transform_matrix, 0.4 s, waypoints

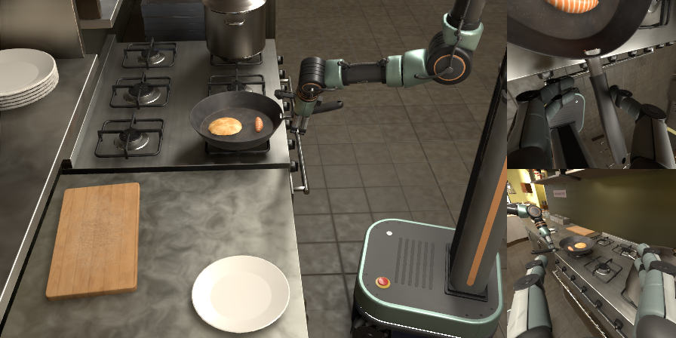R 487 -352 289, 46 88 -13, 89 -45 10, 126, tips 0 -75 146, 12 74 147, -12 74 147. L 450 91 74, 21 -47 -85, 4 -87 49, 50, tips 0 35 146, 12 -33 147, -12 -33 147. Camera 194 1445 974, 22 -75 -62, -96 -27 -1
right matrix: -0.028 0.889 0.458 0.487 0.156 -0.448 0.880 -0.352 0.987 0.096 -0.126 0.289; gripper: 0.126; thumb: 0.000 -0.075 0.146; index: 0.012 0.074 0.147; middle: -0.012 0.074 0.147
left matrix: 0.976 0.039 0.215 0.450 0.139 -0.869 -0.474 0.091 0.168 0.493 -0.854 0.074; gripper: 0.050; thumb: 0.000 0.035 0.146; index: 0.012 -0.033 0.147; middle: -0.012 -0.033 0.147

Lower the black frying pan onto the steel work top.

right matrix: -0.030 0.889 0.458 0.486 0.158 -0.448 0.880 -0.351 0.987 0.098 -0.127 0.290
left matrix: 0.916 -0.064 0.395 0.443 0.093 -0.926 -0.366 0.138 0.389 0.372 -0.843 0.076; gripper: 0.049; thumb: 0.000 0.034 0.145
